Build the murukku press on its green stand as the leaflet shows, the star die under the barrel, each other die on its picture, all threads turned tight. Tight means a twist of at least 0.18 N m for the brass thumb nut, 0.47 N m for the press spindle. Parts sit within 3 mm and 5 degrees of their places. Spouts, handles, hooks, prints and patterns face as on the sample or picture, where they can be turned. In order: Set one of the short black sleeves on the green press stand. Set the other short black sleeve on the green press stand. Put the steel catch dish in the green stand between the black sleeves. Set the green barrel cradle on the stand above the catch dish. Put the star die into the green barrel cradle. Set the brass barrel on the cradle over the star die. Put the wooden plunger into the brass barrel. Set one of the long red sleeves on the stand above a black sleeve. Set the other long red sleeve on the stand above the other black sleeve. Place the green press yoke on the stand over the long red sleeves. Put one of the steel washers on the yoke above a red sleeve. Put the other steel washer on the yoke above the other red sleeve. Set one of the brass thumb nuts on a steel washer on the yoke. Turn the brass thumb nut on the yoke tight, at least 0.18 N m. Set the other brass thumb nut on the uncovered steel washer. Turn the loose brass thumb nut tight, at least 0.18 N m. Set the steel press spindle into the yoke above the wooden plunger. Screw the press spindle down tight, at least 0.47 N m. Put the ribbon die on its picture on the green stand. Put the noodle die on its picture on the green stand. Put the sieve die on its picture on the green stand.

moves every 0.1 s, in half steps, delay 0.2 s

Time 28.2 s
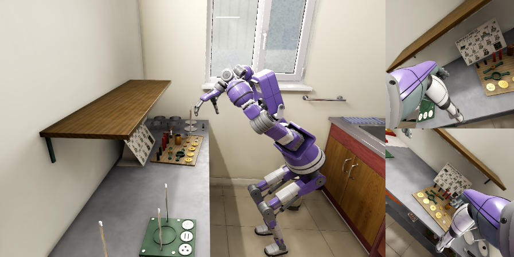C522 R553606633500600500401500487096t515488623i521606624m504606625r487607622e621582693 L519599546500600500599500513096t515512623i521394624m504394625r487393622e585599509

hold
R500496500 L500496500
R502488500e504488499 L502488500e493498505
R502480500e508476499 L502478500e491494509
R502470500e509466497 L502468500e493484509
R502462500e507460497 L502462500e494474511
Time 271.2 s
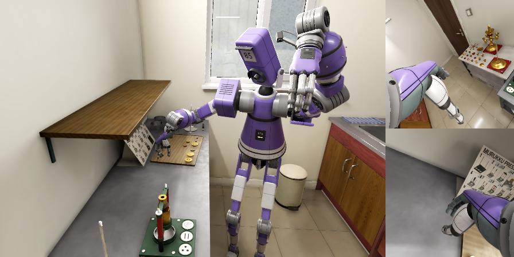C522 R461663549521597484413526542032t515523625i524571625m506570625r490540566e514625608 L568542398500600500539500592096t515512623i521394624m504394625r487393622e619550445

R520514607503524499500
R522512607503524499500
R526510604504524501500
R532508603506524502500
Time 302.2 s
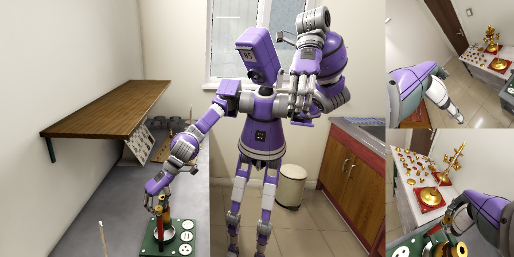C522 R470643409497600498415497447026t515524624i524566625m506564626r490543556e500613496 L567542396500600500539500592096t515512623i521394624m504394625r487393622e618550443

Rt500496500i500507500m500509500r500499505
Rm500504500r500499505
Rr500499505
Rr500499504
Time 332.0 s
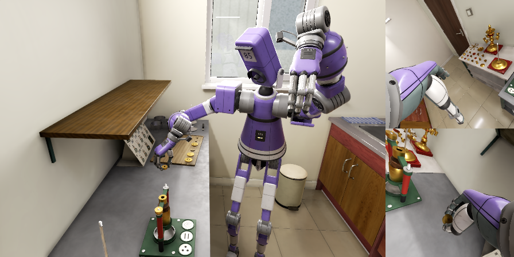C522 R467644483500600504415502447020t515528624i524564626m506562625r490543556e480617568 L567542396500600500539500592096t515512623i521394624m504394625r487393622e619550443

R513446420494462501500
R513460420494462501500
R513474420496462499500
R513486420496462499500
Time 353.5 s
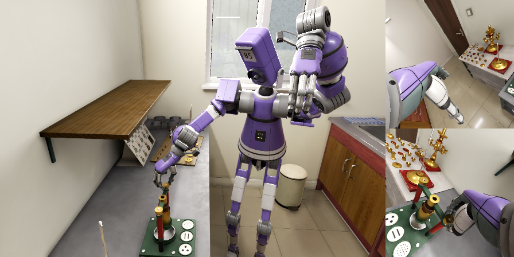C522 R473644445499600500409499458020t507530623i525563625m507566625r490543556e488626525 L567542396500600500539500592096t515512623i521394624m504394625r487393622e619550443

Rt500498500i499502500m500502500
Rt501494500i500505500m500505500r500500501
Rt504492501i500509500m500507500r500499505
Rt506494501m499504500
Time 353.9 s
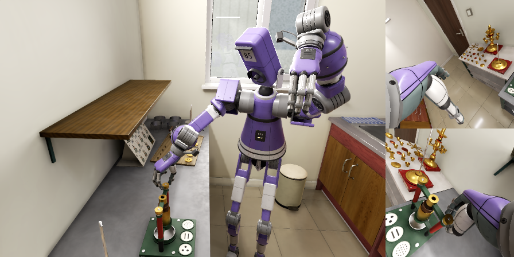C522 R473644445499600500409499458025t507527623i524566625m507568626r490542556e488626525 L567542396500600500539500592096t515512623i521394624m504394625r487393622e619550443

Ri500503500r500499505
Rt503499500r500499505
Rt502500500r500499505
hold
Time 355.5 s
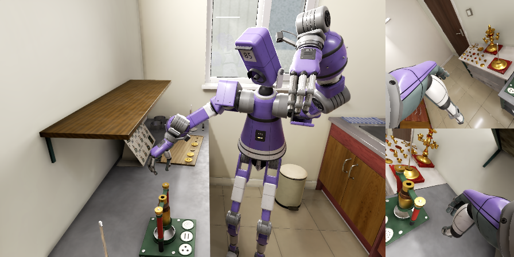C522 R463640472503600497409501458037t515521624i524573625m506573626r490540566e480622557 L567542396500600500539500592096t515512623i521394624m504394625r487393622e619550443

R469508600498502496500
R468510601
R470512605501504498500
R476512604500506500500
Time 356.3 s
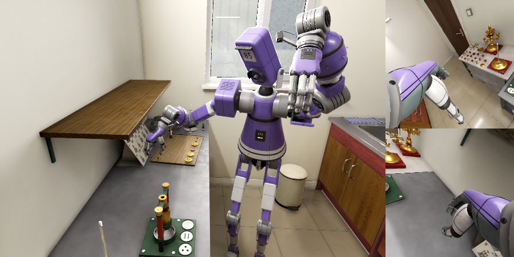C522 R452644518505600493408502462037t515521624i524573625m506573626r490540566e502628594 L567542396500600500539500592096t515512623i521394624m504394625r487393622e619550443

R492510608499508504500
R494510606499506504500
R495510605499506504500
R498512607501508506500
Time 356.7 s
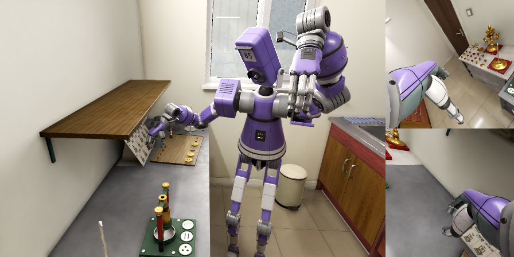C522 R449647544501600492406499467037t515521624i524573625m506573626r490540566e520632604 L567542396500600500539500592096t515512623i521394624m504394625r487393622e619550443

R501512609500510507500
R504512609499512509500
R505512607500512507500
R508510607502510508500
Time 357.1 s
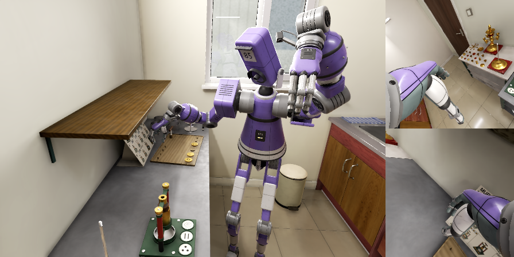C522 R449649565496600491404494473037t515521624i524573625m506573626r490540566e536633609 L567542396500600500539500592096t515512623i521394624m504394625r487393622e619550443

R507508604501510510500
R508508607499510509500
R507508608499510509500
R507508608501512510500
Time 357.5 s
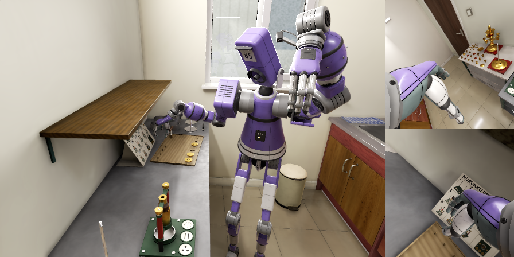C522 R450651589489599492403488481037t515521624i524573625m506573626r490540566e549631611 L567542396500600500539500592096t515512623i521394624m504394625r487393622e619550443

R508510607502512508500
R507514604502512508500
R507516604502514511500e515504496
R510516603502514511500e509506494
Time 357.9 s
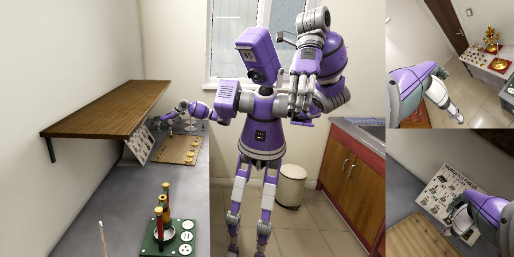C522 R452653616481598493403480490037t515521624i524573625m506573626r490540566e555629612 L567542396500600500539500592096t515512623i521394624m504394625r487393622e619550443

R512518604503514509500
R510518603503514509500
R509520602503516509500
R510522603503516509500
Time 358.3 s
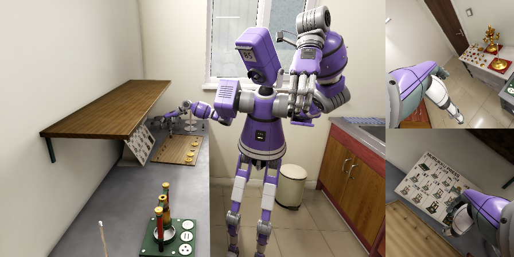C522 R454657639473596497404473500037t515521624i524573625m506573626r490540566e556629612 L567542396500600500539500592096t515512623i521394624m504394625r487393622e619550443

R511522599503516509500
R511524599503516509500
R509526588504514508500
R507524565504510505500
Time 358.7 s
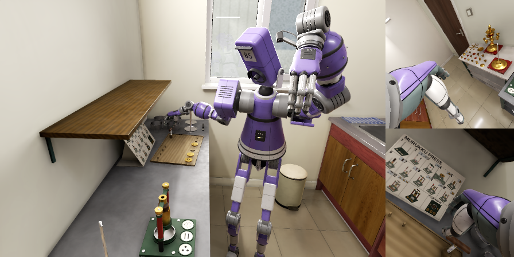C522 R456661659466594502406466509037t515521624i524573625m506573626r490540566e552628613 L567542396500600500539500592096t515512623i521394624m504394625r487393622e619550443

R504520541502506504500
R500510517
R499504504
hold
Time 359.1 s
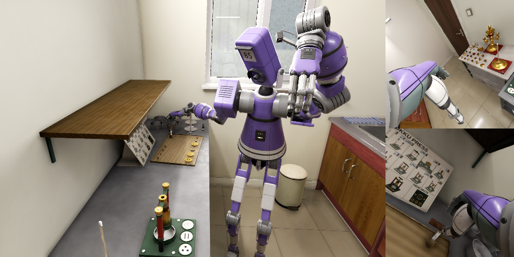C522 R457666672463593505408463515037t515521624i524573625m506573626r490540566e546628614 L567542396500600500539500592096t515512623i521394624m504394625r487393622e619550443

hold
R500510500
R500522500
R498528499
R500526500
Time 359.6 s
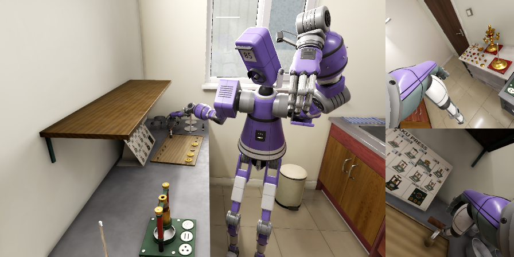C522 R457668672463593505408463515037t515521624i524573625m506573626r490540566e546628613 L567542396500600500539500592096t515512623i521394624m504394625r487393622e619550443

R500522500
R500516500
hold
hold
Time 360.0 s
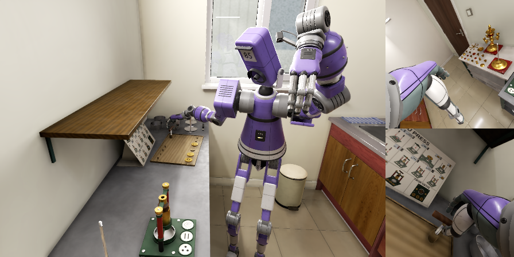C522 R457673672463593505408463515037t515521624i524573625m506573626r490540566e544630612 L567542396500600500539500592096t515512623i521394624m504394625r487393622e619550443

Rt500503500i500497500m500497500
Rt500505500i500495500m500495500
Ri500495500m500495500
Rt500504500i500495500m500494500
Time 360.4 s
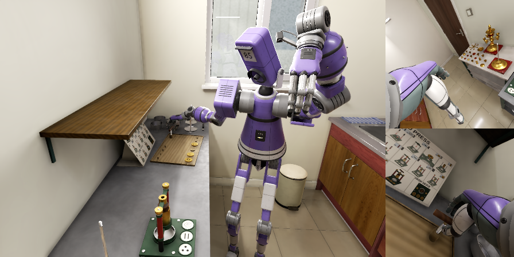C522 R457674672463593506408463515032t515523624i524571625m506570626r490540566e544630612 L567542396500600500539500592096t515512623i521394624m504394625r487393622e619550443

Rt500504500i500495500m500494500
Rt500504500i500495500m500494500
Rt500504500i500495500m500494500
Rt500504500i500495500m500494500
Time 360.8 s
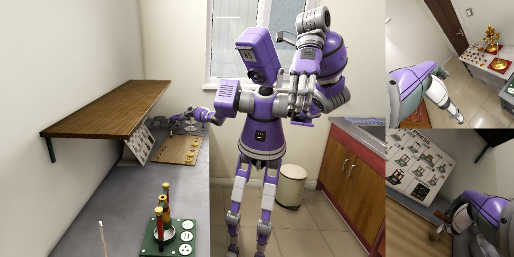C522 R457673672463593506408463515020t515528624i524564625m506563626r490540566e544630612 L567542396500600500539500592096t515512623i521394624m504394625r487393622e619550443

Rt500504500i500495500m500494500
Rt500499500i500495500m500500499
Rt500505498i499498499m500497498
Rt501514496i498495498m500493497r500500498
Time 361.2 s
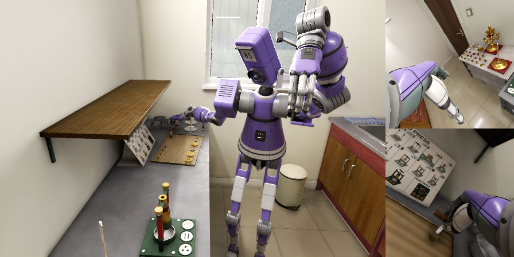C522 R457673672463593506408462515015t515529625i524559626m506559626r490540566e544630612 L567542396500600500539500592096t515512623i521394624m504394625r487393622e619550443

Rt502522493i498492497m499490496r500500497
Rt502522492i499491496m499489495
Rt502522493i499490497r500500497
Rr500500497
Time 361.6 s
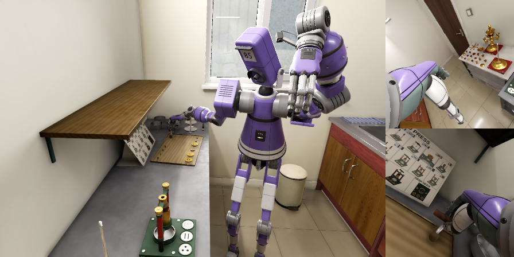C522 R457674672463593506408463515012t515532624i524559625m506558626r490540563e544630612 L567542396500600500539500592096t515512623i521394624m504394625r487393622e619550443

Ri498490497
Ri498490496r500501497
hold
R500498500
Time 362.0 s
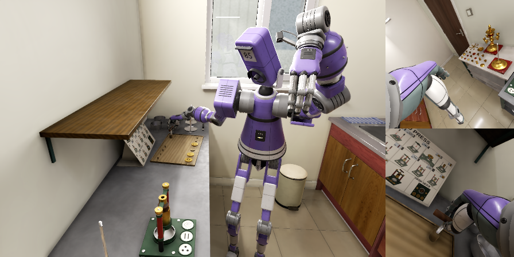C522 R457674672463593506408463515012t515532624i524559625m506558626r490541559e544630612 L567542396500600500539500592096t515512623i521394624m504394625r487393622e619550443

R500484500r500501497
R500468500
R500456500
R501452496
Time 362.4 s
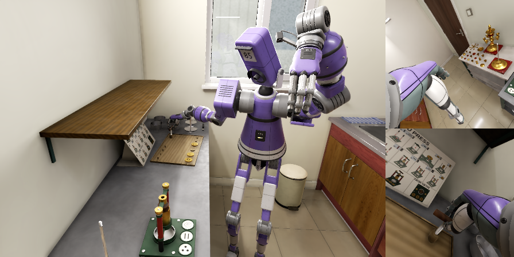C522 R457670672463593506408463515012t515532624i524559625m506558626r490542556e545629613 L567542396500600500539500592096t515512623i521394624m504394625r487393622e619550443

R498460482500498500500
R496472463499492502500
R494478438501488503500e524520485
R491480417501484503500
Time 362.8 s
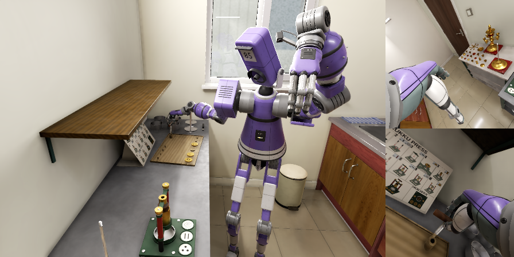C522 R457661667463593505408462512012t515532624i524559625m506558626r490542556e550627614 L567542396500600500539500592096t515512623i521394624m504394625r487393622e619550443

R490480404499482502500
R489480398498480503500
R486482395498478503500
R488484396498480503500
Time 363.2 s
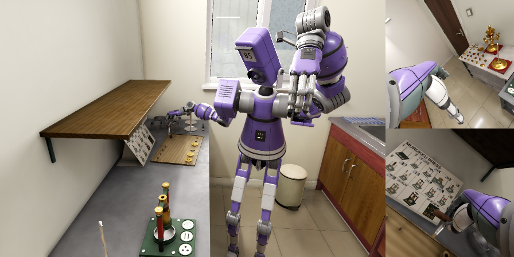C522 R454656644460592499408460499012t515532624i524559625m506558626r490542556e556632610 L567542396500600500539500592096t515512623i521394624m504394625r487393622e619550443

R488484396498480503500
R489484398498480503500
R489486398499480502500
R488486396499480502500e496516485
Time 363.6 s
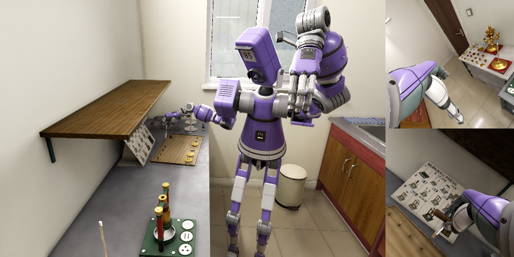C522 R452653624459591493410458487012t515532624i524559625m506558626r490542556e559635606 L567542396500600500539500592096t515512623i521394624m504394625r487393622e619550443

R488486396496480502500e492518483
R490486397496482502500e490516486
R491488398499482502500e489514488
R491488395499482502500e483516486
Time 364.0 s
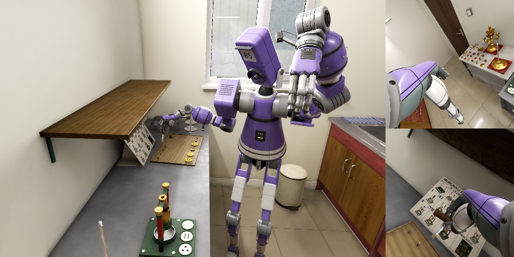C522 R449650601459590486413457475012t515532624i524559625m506558626r490542556e558639603 L567542396500600500539500592096t515512623i521394624m504394625r487393622e619550443

R489488394499484502500
R486488395499484502500
R488486396497482501500
R488484396497482501500
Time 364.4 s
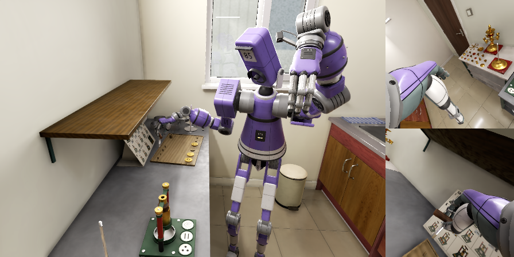C522 R447648577460590481418456464012t515532624i524559625m506558626r490542556e554642600 L567542396500600500539500592096t515512623i521394624m504394625r487393622e619550443

R490484397499482502500e457518478
R489484394499482502500
R493484396497482501500
R494484397497482501500
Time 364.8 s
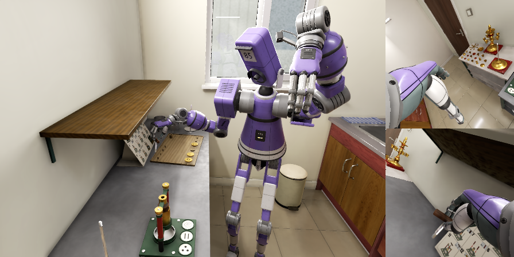C522 R444644551463589474424455453012t515532624i524559625m506558626r490542556e544645596 L567542396500600500539500592096t515512623i521394624m504394625r487393622e619550443

R498482395499482502500
R500482396500484500500
R500482399500486500500e440510460
R501476395500486500500e437508453
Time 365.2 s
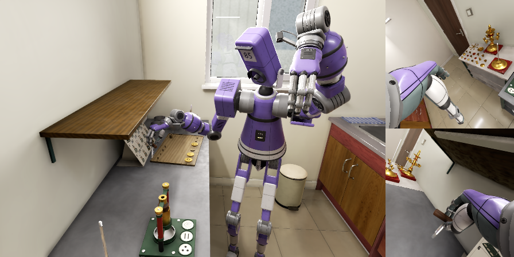C522 R444641531466589470430455445012t515532624i524559625m506558626r490542556e532647591 L567542396500600500539500592096t515512623i521394624m504394625r487393622e619550443

R501472397500486500500e436502455
R500468399499488502500
R505466400499490502500
R512464400499492502500
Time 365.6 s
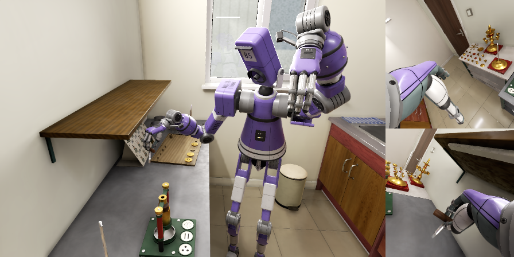C522 R444635508469589466436454438012t515532624i524559625m506558626r490542556e517648580 L567542396500600500539500592096t515512623i521394624m504394625r487393622e619550443

R519468400502490501500
R527472402503490499500
R531474403501490498500
R535476401501490498500
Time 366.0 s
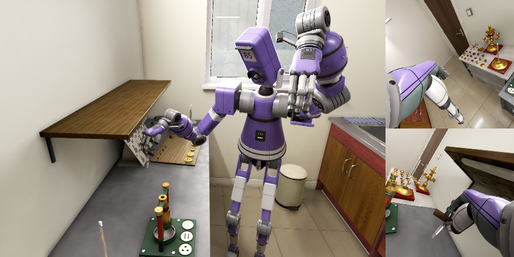C522 R448628486471589466441455433012t515532624i524559625m506558626r490542556e505645568 L567542396500600500539500592096t515512623i521394624m504394625r487393622e619550443

R538478400503488499500
R537480402503488499500e471484421
R537484405502488497500e482486416
R540484404502488497500
